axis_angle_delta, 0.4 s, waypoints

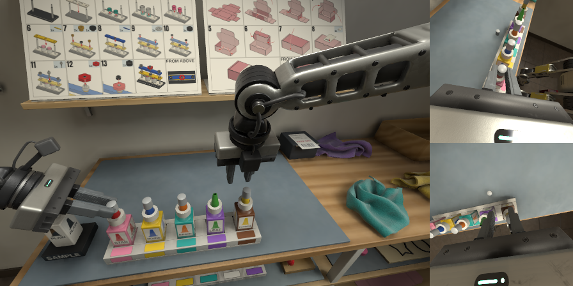R 418 -105 177, 22 0 -97, 1 -100 0, 30. L 393 175 149, 14 -76 -64, -98 -18 0, 18. Base. Camera 129 -12 452, 84 -11 -53, -13 -99 0

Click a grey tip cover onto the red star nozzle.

right position: 4.5 3.4 -5.9; rotation: 0.02 1.00 0.00 17.6; gripper: 3.3
left position: 0.0 0.0 1.4; rotation: 0.85 0.40 -0.35 0.4; gripper: 1.0
base: 0.0 0.0 0.0
